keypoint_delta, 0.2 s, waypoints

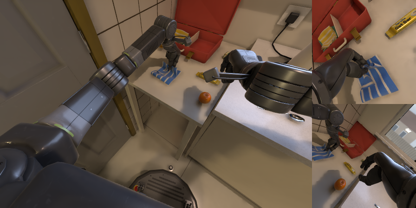R 222 298 324, 9 91 42, 20 -42 88, 20, tips 15 29 124, 23 64 125, 6 65 125, -10 40 66, -21 39 60. L 69 456 562, -17 96 -22, -60 -28 -75, 0, tips 14 -40 124, 23 -52 126, 5 -51 125, -10 -43 56, -22 -42 51. Base. Head 19 50. Camera 1321, -2 82 57, 100 3 0

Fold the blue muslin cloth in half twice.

R500500500501498504500502496t500500500i500500500m500500500r500500500l500500500 L497499498505503504505502504t502493496i500502498m501500498r500501503l500501504 B500500500 E500499
